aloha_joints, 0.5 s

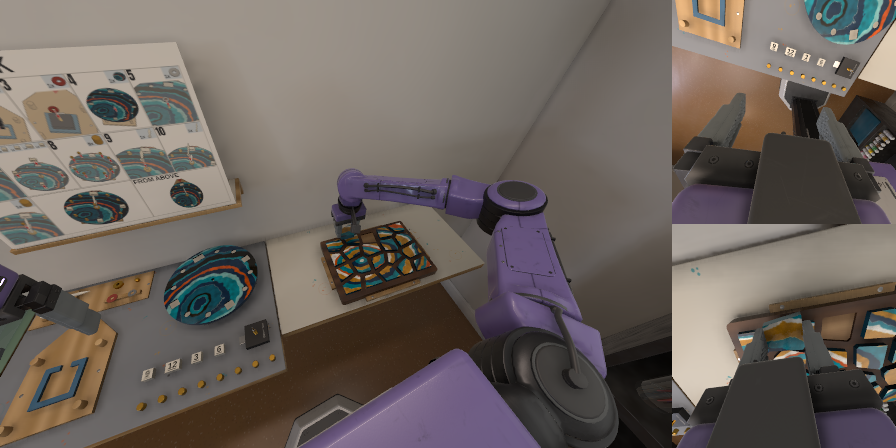R joints 96 54 74 94 -67 -87 72, 562 -281 67, 13 -1 -99, -11 -99 0, 46. L joints 156 68 53 121 -13 -126 93, 373 276 311, 0 0 -100, 0 -100 0, 94. Torso joints 772. Base. Camera 123 -34 628, 62 -30 -72, -43 -90 0
[2.723, 1.179, 0.929, 2.115, -0.233, -2.197, 1.629, 1.00, 1.678, 0.942, 1.285, 1.642, -1.170, -1.520, 1.261, 0.49, 0.772, 0.000, 0.000, 0.000]

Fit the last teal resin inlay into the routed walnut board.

[2.718, 1.183, 0.929, 2.120, -0.243, -2.192, 1.627, 1.00, 1.676, 1.144, 1.255, 1.714, -1.216, -1.503, 1.272, 0.39, 0.775, 0.000, 0.000, 0.001]
